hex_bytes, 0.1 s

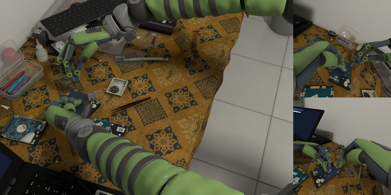R -187 653 597, -34 86 -39, -93 -38 0, 0, tips 15 38 146, 24 47 144, 7 53 144. L -190 695 544, 9 57 82, 100 -4 -8, 0, tips 15 -33 146, 20 -51 144, 0 -32 81. Camera 1453, 0 78 63, 100 0 0

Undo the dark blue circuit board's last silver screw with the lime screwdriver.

7FE8067FC7DC7E985AFFF800800800800800800800800800800800800800800800FFF800800800800800800800800800
